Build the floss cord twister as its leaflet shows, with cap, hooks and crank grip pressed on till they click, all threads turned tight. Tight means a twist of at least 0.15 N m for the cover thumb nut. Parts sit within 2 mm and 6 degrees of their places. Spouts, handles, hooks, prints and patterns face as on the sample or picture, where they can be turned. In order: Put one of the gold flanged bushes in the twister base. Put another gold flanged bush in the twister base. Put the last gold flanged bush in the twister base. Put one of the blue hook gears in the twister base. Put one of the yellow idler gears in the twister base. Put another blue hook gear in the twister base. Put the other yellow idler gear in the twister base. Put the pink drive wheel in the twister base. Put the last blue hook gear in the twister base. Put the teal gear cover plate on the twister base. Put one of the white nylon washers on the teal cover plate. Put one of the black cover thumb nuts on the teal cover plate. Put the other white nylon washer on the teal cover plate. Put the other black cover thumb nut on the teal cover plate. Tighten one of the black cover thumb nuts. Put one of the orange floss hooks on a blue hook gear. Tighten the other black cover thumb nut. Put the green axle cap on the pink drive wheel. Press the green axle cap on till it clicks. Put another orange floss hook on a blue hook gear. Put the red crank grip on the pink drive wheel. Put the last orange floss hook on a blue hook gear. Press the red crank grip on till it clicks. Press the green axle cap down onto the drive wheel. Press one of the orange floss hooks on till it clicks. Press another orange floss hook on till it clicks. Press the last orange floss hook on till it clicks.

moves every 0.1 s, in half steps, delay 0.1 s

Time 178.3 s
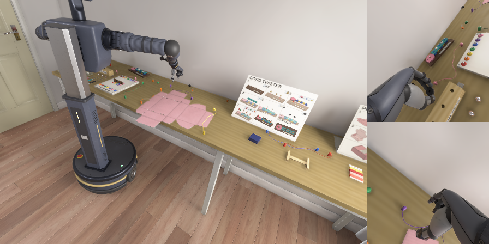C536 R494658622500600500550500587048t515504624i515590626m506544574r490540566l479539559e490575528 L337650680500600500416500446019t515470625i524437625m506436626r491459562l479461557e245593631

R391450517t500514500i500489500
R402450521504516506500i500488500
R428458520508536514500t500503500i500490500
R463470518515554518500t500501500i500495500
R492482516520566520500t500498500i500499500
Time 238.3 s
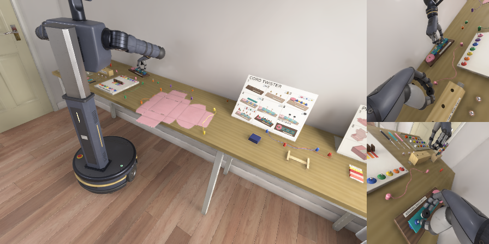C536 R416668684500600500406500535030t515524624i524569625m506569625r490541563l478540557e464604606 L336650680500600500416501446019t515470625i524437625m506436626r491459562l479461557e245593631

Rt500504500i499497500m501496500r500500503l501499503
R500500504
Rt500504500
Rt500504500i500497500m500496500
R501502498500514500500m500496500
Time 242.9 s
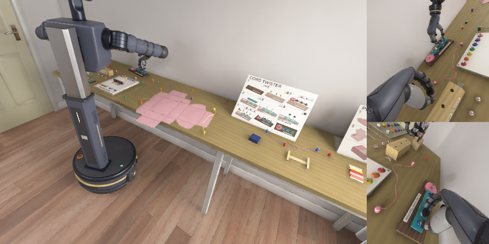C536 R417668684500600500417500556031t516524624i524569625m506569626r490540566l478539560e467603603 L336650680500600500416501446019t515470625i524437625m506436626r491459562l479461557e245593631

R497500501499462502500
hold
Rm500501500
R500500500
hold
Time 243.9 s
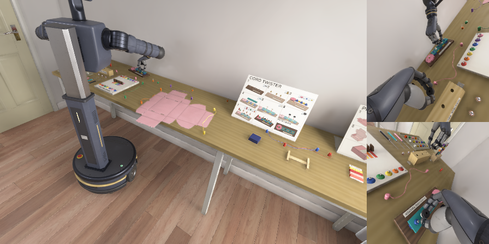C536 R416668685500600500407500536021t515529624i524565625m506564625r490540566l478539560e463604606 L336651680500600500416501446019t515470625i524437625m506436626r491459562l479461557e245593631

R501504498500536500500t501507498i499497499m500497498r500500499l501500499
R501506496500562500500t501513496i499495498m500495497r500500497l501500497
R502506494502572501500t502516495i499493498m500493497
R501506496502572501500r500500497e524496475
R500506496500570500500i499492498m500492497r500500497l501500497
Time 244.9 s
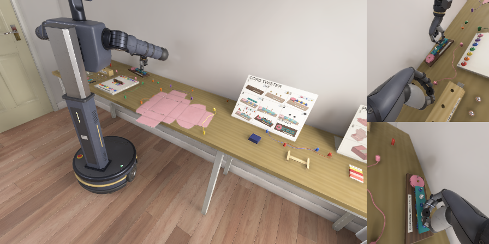C536 R416669684500600500490500600017t515532624i524563625m507563624r490540559l479539554e468608599 L336651680500600500416500446019t515470625i524437625m506436626r491459562l479461557e245593631

R494504500498610499500r500501498l500501498e438540541
R495504502500616500500
R495504502498618499500
R497504503498618499500e396526557
R499504504498612499500t504515496i499494498m499493498r499501499l500501499
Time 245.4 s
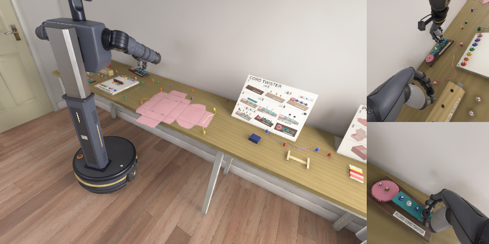C536 R415669685499600501579501562017t514531624i524563625m507562624r490541557l479540552e448617610 L337650680500600500416501446019t515470625i524437625m506436626r491459562l479461557e245593631

R499502502497574497500
R501504498496532499500
Rr500502499l500501500
hold
Rt502512497i499495499m500495498r500501500
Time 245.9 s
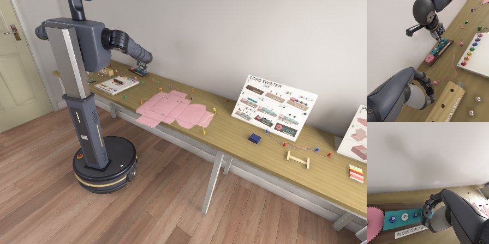C536 R415669685500600501598500522016t516531624i524563625m506562625r490543556l478542551e439618615 L336650680500600500416501446019t515470625i524437625m506436626r491459562l479461557e245593631

R500502500t500505499i499498500m500498500r500499500
R499500502t499500500i500501500m500501500l500499500
R499496502t500498500i500502500m500502500r500499500
R500494500498494499500t500497500i500503500m500503500
R498494499500456500500t500496500i500504500m500504500
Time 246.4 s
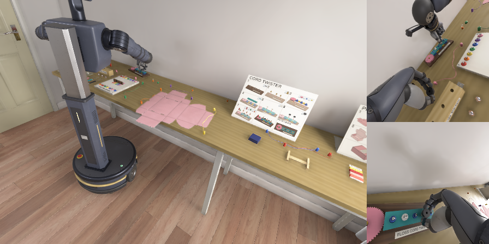C536 R415668686500600500597500522021t515529624i524565625m506564625r490542556l478541551e439617615 L336651680500600500416501446019t515470625i524437625m506436626r491459562l479461557e245593631

R497496497500414500500i500502500e581484466
R498500493500390500500m500503500
R503500493500384500500
R504500495499384502500t500499500i500501500r500499502l501500501e589468445
R503500499499386502500r500500503l501498502
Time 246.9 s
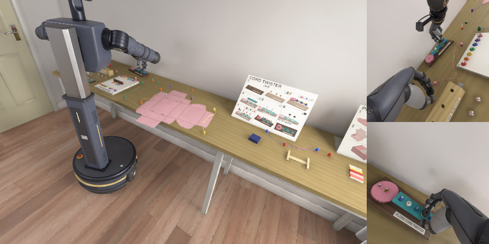C536 R415668685500600500548500588028t515526624i524568625m506568625r490542556l478541551e462612603 L337650680500600500416501446019t515470625i524437625m506436626r491459562l479461557e245593631

R503498499500396500500r500500503
R504498500502408501500r500500502l501499502e541452481
R504498501501416503500r500499502
R504498501499424502500
R503500503499430502500l500501501
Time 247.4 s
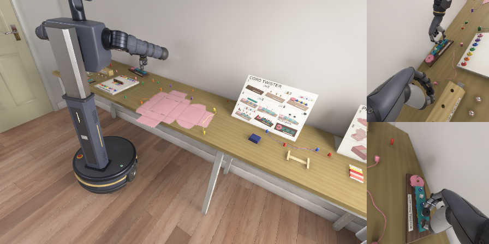C536 R416668684501600500463501593029t515525624i524569625m506569625r490541560l479539554e471601599 L336650680500600500416501446019t515470625i524437625m506436626r491459562l479461557e245593631

R503498503499432502500
R501500503502430501500l500500501
R499500504502428501500
R497502503500428500500
R495502502499442502500
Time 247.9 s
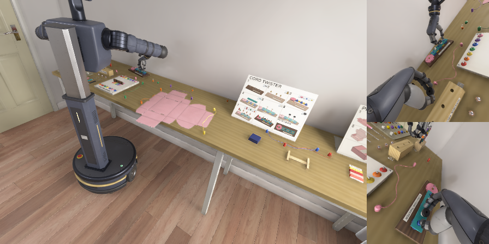C536 R416668685500600500415500553029t515525624i524569625m506569625r490540561l478540555e466603605 L336650680500600500416501446019t515470625i524437625m506436626r491459562l479461557e245593631

R497502501499470502500r500500502l500500502
Rt500499500i500501500m500501500
hold
Rm501501500r500500502l501500501
Rt500505500i500496500m501496500r500500504l501500503
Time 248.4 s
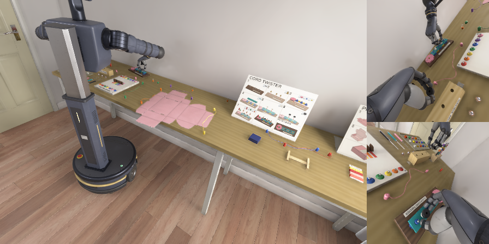C536 R416668685500600499407500536031t515524624i524569625m506569625r490540563l478540557e463604607 L337650680500600500416501446019t515470625i524437625m506436626r491459562l479461557e245593631

R499500502501500498500r500500503
R499500502m500496500
Rt500504500i500496500m500495500
Rt500501500i499500500m500499500
Rt501506498i499498499m500498499r500500499l500500499
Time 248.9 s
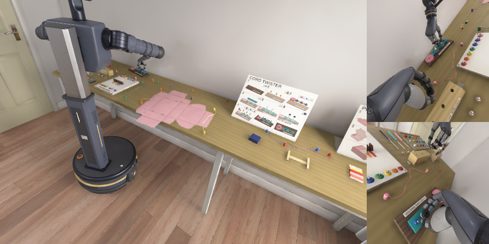C536 R416668686500600500407500536020t515529624i524564625m507564625r490540566l479539559e463604607 L336650680500600500416501446019t515470625i524437625m506436626r491459562l479461557e245593631

Rt501512496i499495498m499495497r500500497l500500497
Rt502516495i499493498m499493497
R500500500500516500500r500500497
R501504498500546500500t501512497i499495499m500495498r500500497l501501498
R501506496500568500500t500509498i500496499m500497499l501501498
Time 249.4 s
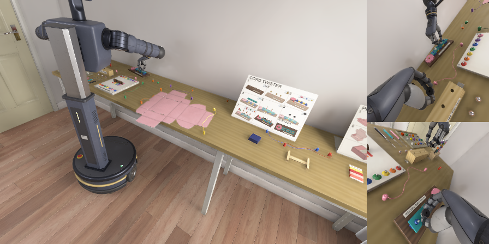C536 R416668686501600500413501549017t515531624i523564625m506563624r490540562l479540556e465604604 L336651680500600500416501446019t515470625i524437625m506436626r491459562l479461557e245593631

R502506494502572501500t500510497m500496499r500500497l501501498
R501508496500570500500t501511497i499494499r500500497l500500498e522498474
R500508496498570499500t501512496i499493498m500493497l500500498e511508483
R500508496498570499500t502513496m500492497r500501497l500500498
R499508497500574500500l500501498
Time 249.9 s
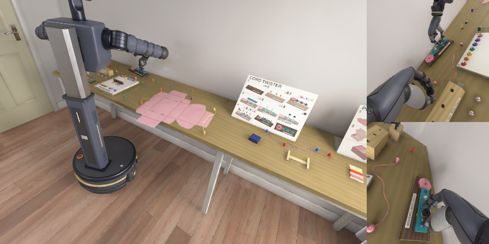C536 R416669685500600500460500592017t514532623i524563625m506564624r490540558l479540553e470603599 L336651680500600500416501446019t515470625i524437625m506436626r491459562l479461557e245593631

R499506497500580500500
R497506497498588499500
R496506499498600499500r499501499l500501499e450540531
R496506499499612497500
R496506500499616497500e417536552
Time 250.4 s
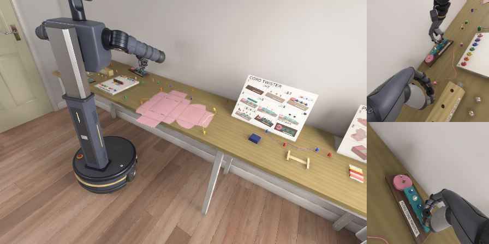C536 R415669685499600500542500591017t514532623i524563625m506563624r490542556l478542551e461612604 L337650680500600500416501446019t515470625i524437625m506436626r491459562l479461557e245593631

R496506500498618499500
R499504504498618499500
R501506503498604499500e403512547
R500506500497560497500
hold
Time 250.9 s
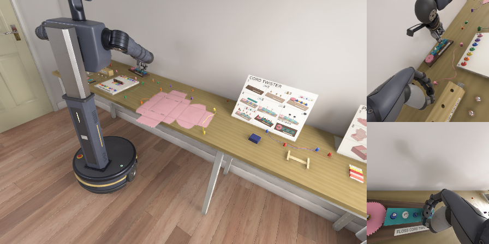C536 R415669686500600501597500524017t514532623i524563624m506563624r490542556l478542551e439617615 L336650680500600500416501446019t515470625i524437625m506436626r491459562l479461557e245593631

R501504498498504499500
hold
hold
R500502500t502509498i499496499m500496499r500501500
R501500498498492499500t500502500i500499500m500499500r500501500
